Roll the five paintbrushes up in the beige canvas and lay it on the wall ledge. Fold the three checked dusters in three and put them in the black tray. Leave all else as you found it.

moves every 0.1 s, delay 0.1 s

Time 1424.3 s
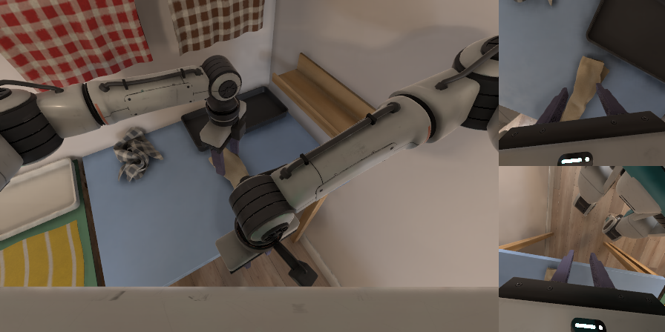C555 R503627278500600501415500448039e569538306 L485627341497600502541500591070e422552302 E500556

L503502495500484499504
L503502495500484499500
L502502495500484500500
L502501495500484500500e500500500
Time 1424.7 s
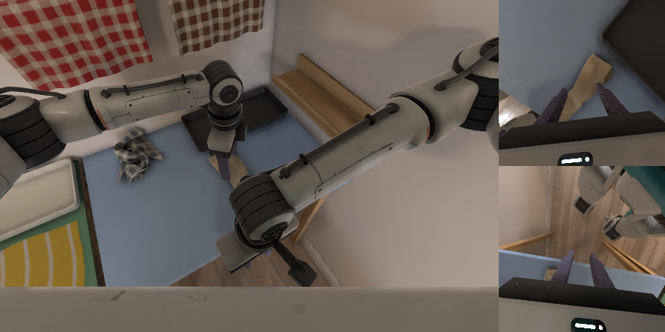C556 R503628278500600500415500448039e569538305 L486628339498600501516499599074e422554302 E500556

L503501495500484499500
L503502495500484499500
L503502495500485500503
L503502495500485500500
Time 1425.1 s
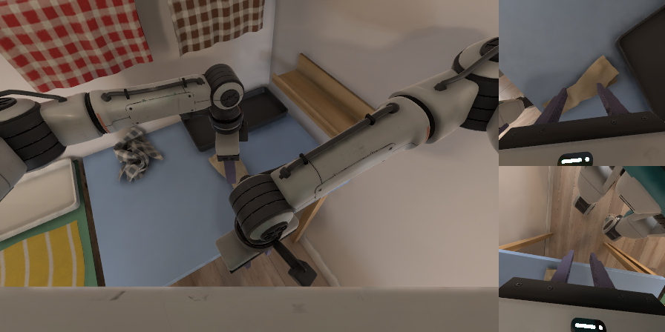C556 R503628278500600500415500448039e569538305 L487629337499600501491499600074e421555301 E500556

L503502494499484499504
L502502494499484499500
L502501495500484499500
L502502496500486500500
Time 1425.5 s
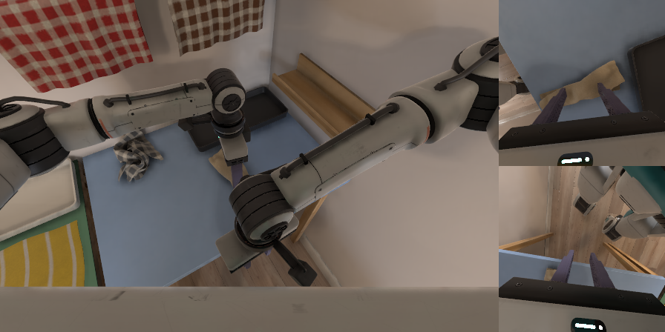C556 R503627278500600500415500448039e569538305 L488629334499600500468500595078e421557301 E500556

L502504497500488500500
L502505497500492500500
L501506498500495500500
L501506499
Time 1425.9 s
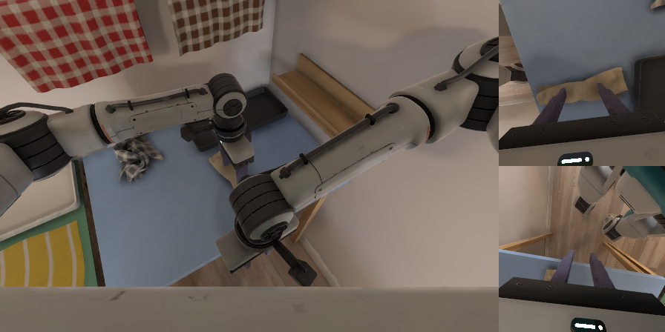C556 R503627278500600500415500448039e569538305 L489631333499600500451499587078e422559300 E500556

L500506499
L500505499
L500503500
hold
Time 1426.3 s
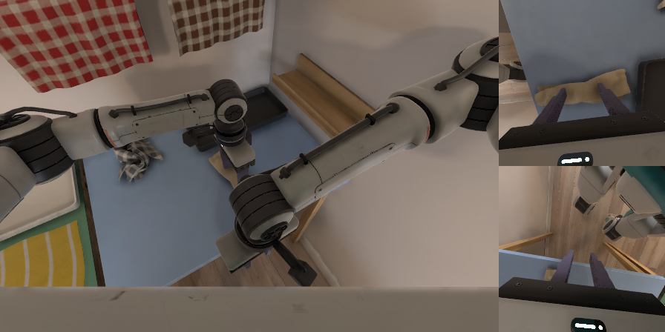C556 R503627278500600500415500448039e569538305 L489633332499600500449499586078e422560300 E500556

hold
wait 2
L500501500
L500502500
L500503500
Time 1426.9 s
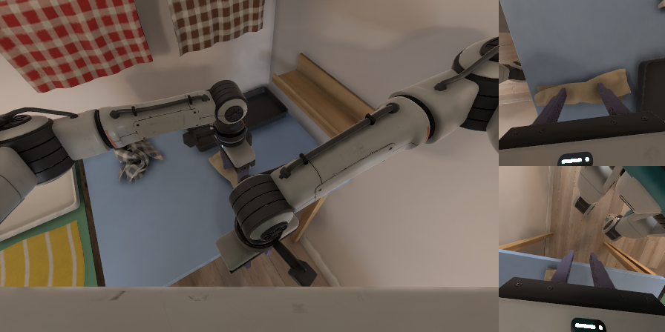C556 R503627278500600500415500448039e569538305 L489634332499600500449499586078e422560300 E500556

L500503500
L500503500
L500503500
L500503500
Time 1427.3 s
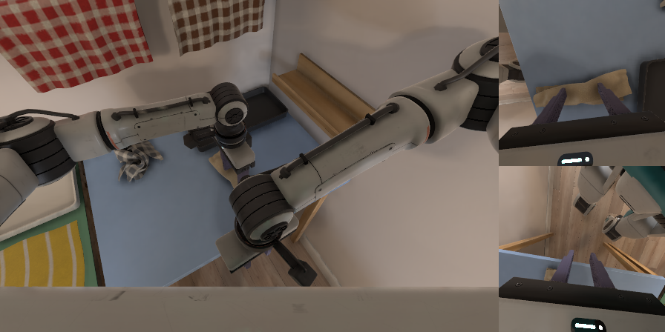C556 R503627278500600500415500448039e569538305 L489635332499600500449499586078e422561299 E500556

L500503500
L500504500
L500504500
L500500500
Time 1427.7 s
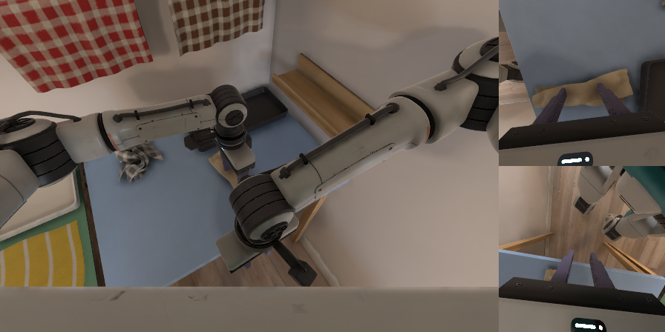C556 R503627278500600500415500448039e569538305 L489636332500600500449499586078e422562299 E500556

hold
hold
hold
hold
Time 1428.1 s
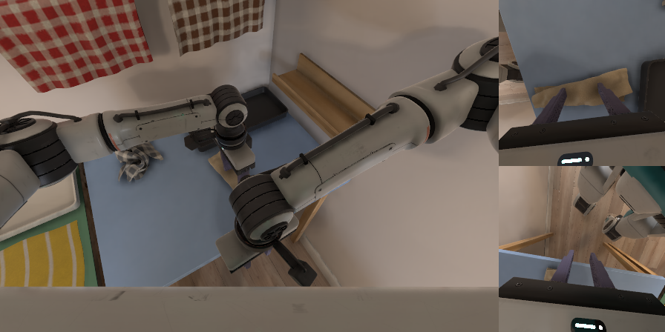C556 R503627278500600500415500448039e569538305 L489636332499600500449499586078e423562299 E500556

hold
hold
hold
hold
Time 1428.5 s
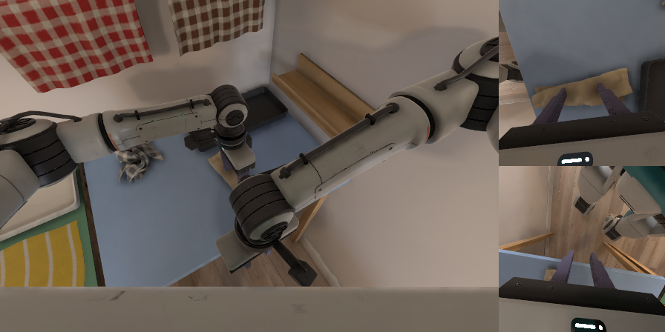C556 R503627278500600500415500448039e569538305 L489636332499600500449499586078e423562299 E500556

hold
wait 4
L499501499
L499502499
L500503500
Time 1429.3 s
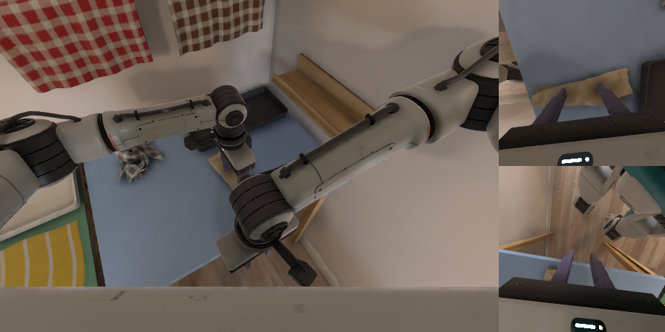C556 R503627278500600500415500448039e569538305 L489636332499600500449499586078e422562299 E500556

hold
L500502500
L500502500
L500503500
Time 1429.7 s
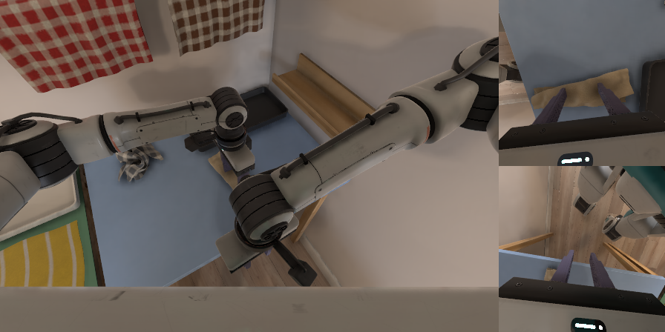C556 R503627278500600500415500448039e569538305 L489637332499600500449499586078e422562299 E500556

hold
L502502501
L504502502
L504503503
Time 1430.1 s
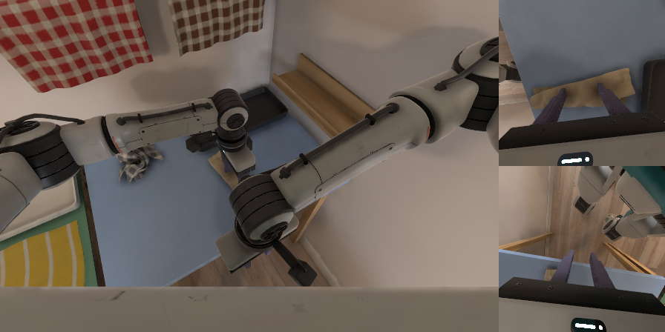C556 R503627278500600500415500448039e569538305 L490638332499600500449500586078e423563299 E500556

L504503503
L504502502
L503502502
L503502502
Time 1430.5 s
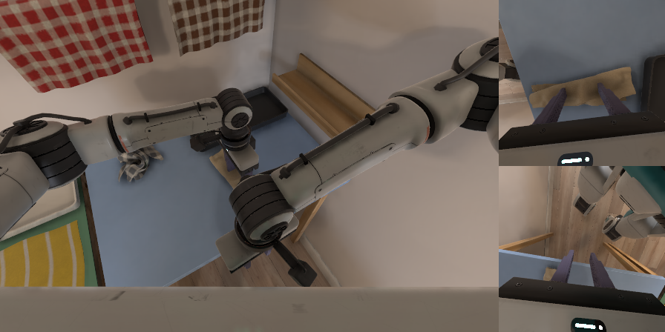C555 R503628278500600500415500448039e569538306 L492639334499600500449499586078e425563300 E500556

L504502502
L504502502
L504502502
L504502502
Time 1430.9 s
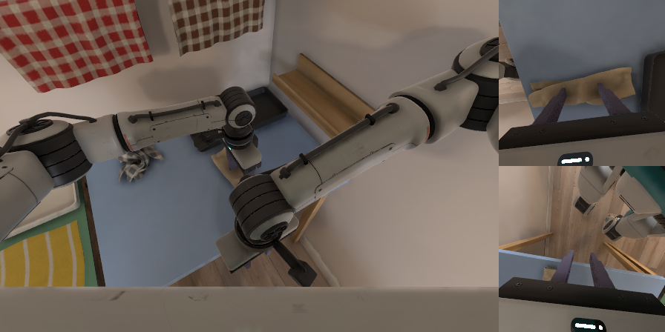C555 R503628278500600500415500448039e569538306 L493639335499600500449499586078e427563300 E500556

L504501502
L504501503
L504502503
L504501502
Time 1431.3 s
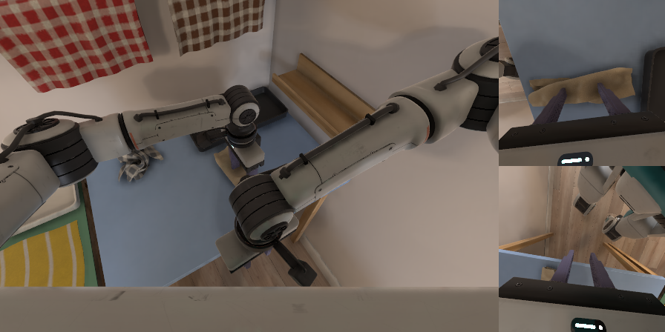C556 R503628278500600500415500448039e569538306 L495639336499600500449499586078e429563300 E500556

L504501502
L504502502
L504502502
L505501502
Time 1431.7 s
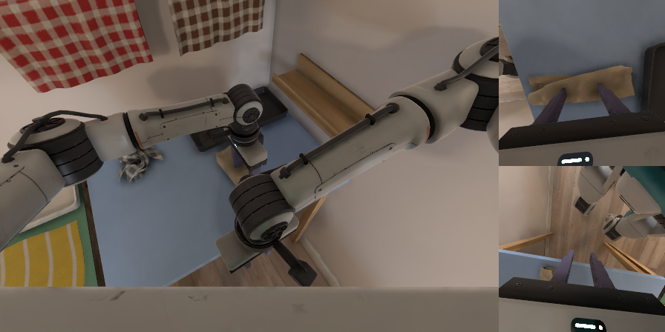C556 R503627278500600500415500448039e569538306 L497639337499600500449499586078e431562300 E500556

L505502503
L504502503
L504502502
L504502502
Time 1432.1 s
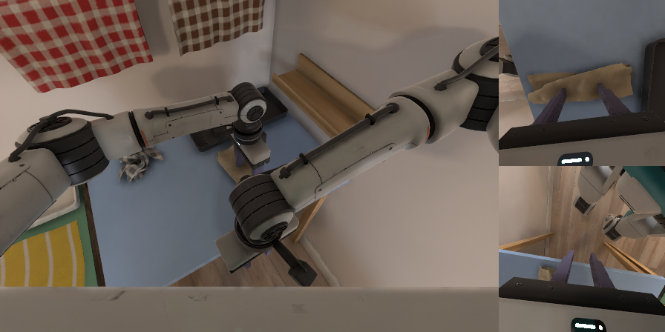C555 R503627278500600500415500448039e569538306 L498639338499600500449500586078e434562301 E500556

L504502502
L504502502
L504502503
L504502503
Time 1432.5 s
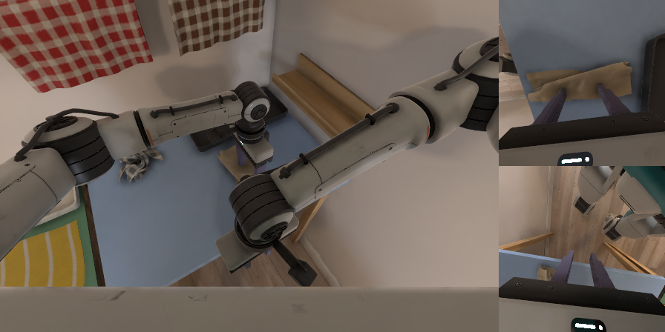C556 R503627278500600500415500448039e569538306 L500639339499600500449500586078e436562301 E500556

L505502502
L504502502
L504502502
L504502503
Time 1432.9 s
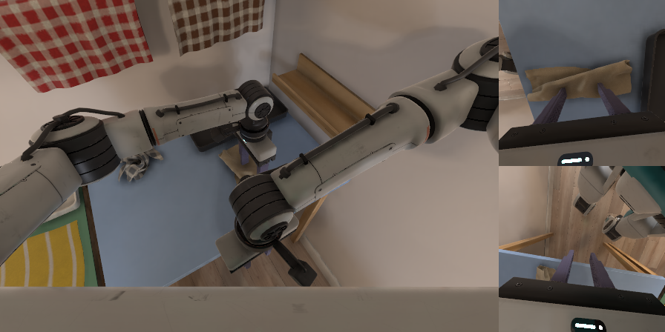C556 R503627278500600500415500448039e569538306 L502639340499600500449500586078e438562301 E500556

L504502503
L504502502
L503501502
L504502502
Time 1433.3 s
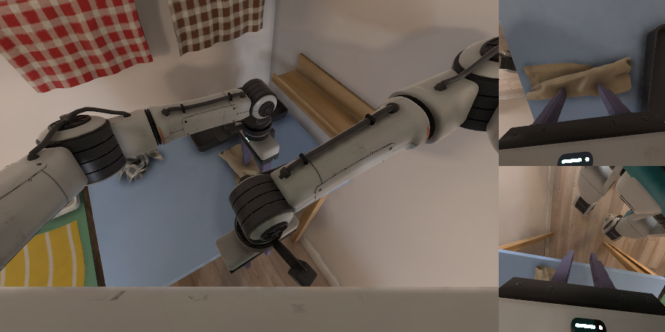C556 R503627278500600500415500448039e569538305 L504639341499600500449500586078e441562301 E500556

L504502502
L502502501501500500503
hold
L499501500500500500503
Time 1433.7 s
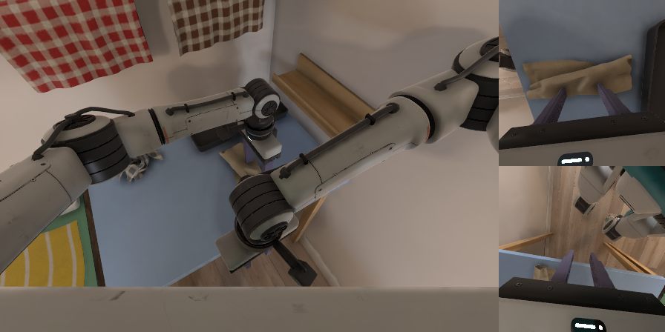C556 R503627278500600500415500448039e569538305 L505639341500600500449499586078e442562301 E500556

L499502500500500500503
L500502500500500500497
hold
hold
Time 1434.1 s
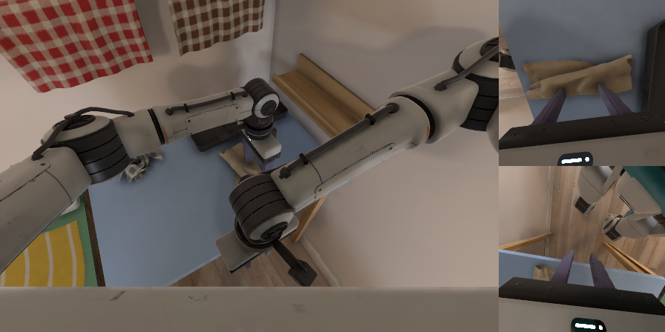C555 R503627278500600500415500448039e569538306 L505639342500600500449500586081e442562301 E500556

L499501500501500500509
L500500500500500500500
L499500500
L499498500
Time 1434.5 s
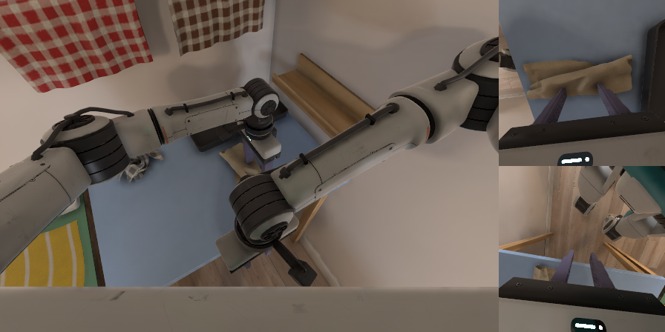C556 R503627278500600500415500448039e569538306 L505639341500600500449500586079e442562301 E500556

L499495499
L499492499
L498491499
L497492498
